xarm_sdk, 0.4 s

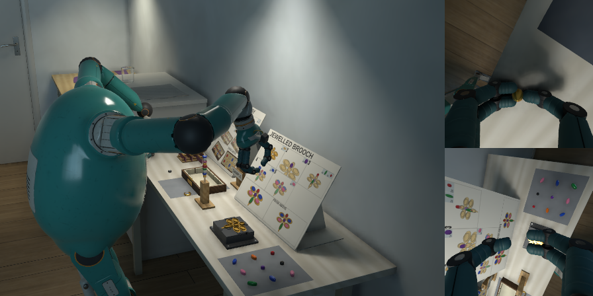R 420 -337 269, 33 -7 -94, -90 -32 -29, 22, tips 0 -20 130, 12 19 131, -12 19 130. L 295 541 -2, -1 0 -100, 90 44 0, 7, tips 0 14 128, 12 -11 130, -12 -11 129. Base. Camera -249 -1582 846, 38 86 -34, 92 -39 2
right.set_servo_cartesian([419.8, -336.6, 268.8, -163.1, -9.7, -73.6])
right.set_gripper_position(146)
right.move_thumb(0.0, -19.8, 129.8)
right.move_index(11.5, 19.1, 130.5)
right.move_middle(-11.5, 18.7, 130.4)
left.set_servo_cartesian([295.3, 540.9, -1.8, -179.8, -0.3, 115.9])
left.set_gripper_position(49)
left.move_thumb(0.0, 13.8, 128.3)
left.move_index(11.5, -10.5, 129.6)
left.move_middle(-11.5, -10.6, 129.5)
base.move(0.0, 0.0, 0.0)

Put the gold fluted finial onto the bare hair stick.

right.set_servo_cartesian([420.0, -336.4, 268.9, -163.1, -9.7, -73.6])
right.move_thumb(0.0, -19.8, 129.9)
right.move_index(11.5, 18.5, 130.4)
right.move_middle(-11.5, 18.8, 130.3)
left.set_servo_cartesian([295.4, 540.9, 4.3, -179.8, -0.3, 115.9])
left.set_gripper_position(0)
left.move_thumb(0.0, 12.1, 127.3)
left.move_index(11.5, -8.5, 129.2)
left.move_middle(-11.5, -9.2, 129.4)
